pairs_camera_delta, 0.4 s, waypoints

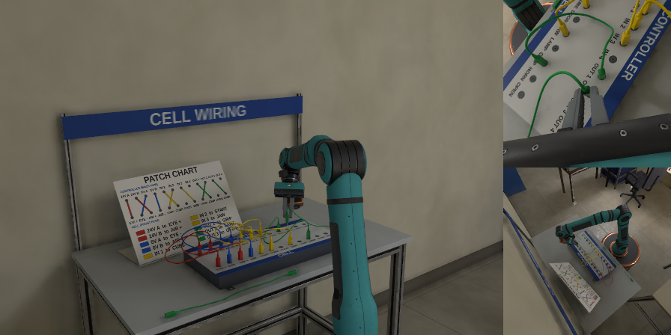R 135 175 1775, -9 93 -36, -98 -3 19, 11. Camera 694, -2 -97 -24

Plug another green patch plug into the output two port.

position x=+0 y=+7 z=+2 rotation rx=-0.1 ry=+0.0 rz=+0.0 grip=-11
